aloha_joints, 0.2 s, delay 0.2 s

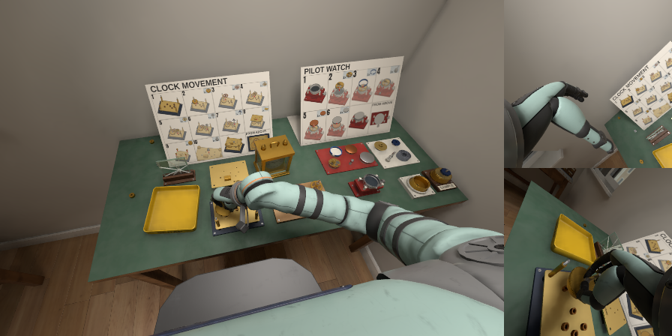R joints 28 27 -56 114 44 -76 43, 351 12 79, 5 5 -100, 64 77 7, 0, tips 15 29 90, 17 46 92, 6 37 53. L joints 111 62 -69 82 121 -107 79, 536 195 565, 0 0 -100, -100 0 0, 81, tips 13 10 103, 18 -89 104, 3 -90 105. Torso joints 380. Base. Head -12 53. Camera 75 -14 652, 57 -12 -81, -21 -98 1
[1.936, 1.078, -1.206, 1.426, 2.110, -1.862, 1.381, 1.00, 0.013, 0.010, 0.103, 0.018, -0.089, 0.104, 0.003, -0.090, 0.105, 0.482, 0.464, -0.972, 1.988, 0.769, -1.321, 0.749, 0.01, 0.015, 0.029, 0.090, 0.017, 0.046, 0.092, 0.006, 0.037, 0.053, 0.380, 0.000, 0.000, 0.000, -0.208, 0.931]

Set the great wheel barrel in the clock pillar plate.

[1.936, 1.079, -1.206, 1.426, 2.110, -1.861, 1.381, 1.00, 0.013, 0.010, 0.103, 0.018, -0.089, 0.104, 0.003, -0.090, 0.105, 0.468, 0.462, -0.982, 1.961, 0.741, -1.276, 0.726, 0.00, 0.016, 0.035, 0.088, 0.017, 0.040, 0.089, 0.006, 0.037, 0.053, 0.380, 0.000, 0.000, 0.000, -0.208, 0.931]
